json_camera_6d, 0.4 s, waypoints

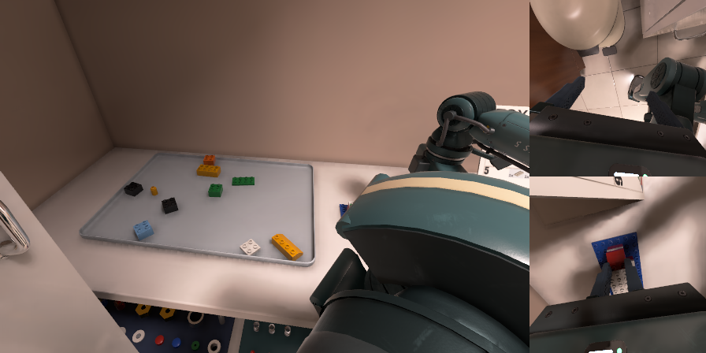R 337 61 534, 0 81 58, -15 58 -80, 24. L -262 692 206, -8 86 50, 53 -38 75, 110. Base. Head -50 36. Camera 1210, 0 -81 -58
{"right": {"position": [0.337, 0.061, 0.534], "rotation": [0.989, 0.089, -0.120, -0.150, 0.575, -0.804], "gripper": 0.024}, "left": {"position": [-0.262, 0.692, 0.206], "rotation": [-0.843, -0.325, 0.429, 0.532, -0.383, 0.755], "gripper": 0.110}, "base": [0.000, 0.000, 0.000], "head": [-0.872, 0.623]}

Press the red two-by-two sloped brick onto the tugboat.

{"right": {"position": [0.336, 0.062, 0.536], "rotation": [0.989, 0.089, -0.119, -0.149, 0.576, -0.804], "gripper": 0.014}, "left": {"position": [-0.262, 0.692, 0.205], "rotation": [-0.843, -0.325, 0.429, 0.532, -0.383, 0.755], "gripper": 0.110}, "base": [0.000, 0.000, 0.000], "head": [-0.870, 0.624]}
